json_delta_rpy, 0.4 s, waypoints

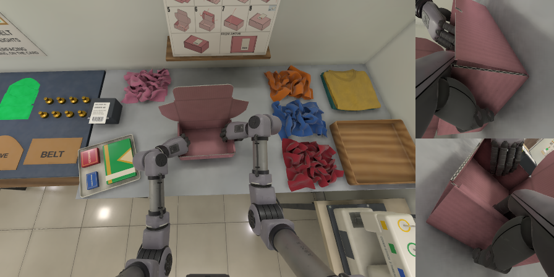R 501 -111 823, 12 6 -99, 5 100 6, 24, tips 15 32 124, 22 69 125, 5 72 125, -13 73 122, -33 72 109. L 478 125 821, 59 3 -81, -16 98 -8, 4, tips 11 -33 124, 21 -51 123, 5 -54 123, -12 -56 121, -31 -60 109. Base. Head 0 69. Camera 216 0 1570, 36 0 -93, 0 -100 0

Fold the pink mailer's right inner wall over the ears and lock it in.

{"right": {"position": {"x": -1.1, "y": -0.7, "z": -1.1}, "rotation": {"roll": -0.1, "pitch": 0.0, "yaw": -0.2}, "grip": 0.01, "thumb": {"thumb_x": 3.1, "thumb_y": 28.0, "thumb_z": -11.9}, "index": {"index_x": -1.0, "index_y": -14.3, "index_z": -4.3}, "middle": {"middle_x": 0.0, "middle_y": -8.2, "middle_z": -3.0}, "ring": {"ring_x": 0.0, "ring_y": -3.9, "ring_z": -1.0}, "little": {"little_x": 0.1, "little_y": -1.3, "little_z": 0.0}}, "left": {"position": {"x": -0.5, "y": 1.1, "z": -1.3}, "rotation": {"roll": 0.0, "pitch": -0.1, "yaw": -0.1}, "grip": 0.00, "thumb": {"thumb_x": 6.2, "thumb_y": -28.6, "thumb_z": -12.1}, "index": {"index_x": -1.0, "index_y": 18.7, "index_z": -10.8}, "middle": {"middle_x": 0.0, "middle_y": 3.9, "middle_z": -1.9}, "ring": {"ring_x": 0.0, "ring_y": 5.0, "ring_z": -2.0}, "little": {"little_x": 0.0, "little_y": 1.1, "little_z": 0.3}}, "base": {"forward": -0.3, "left": -0.1, "turn_left": 0.0}, "head": {"pan": -0.1, "tilt": 0.0}}
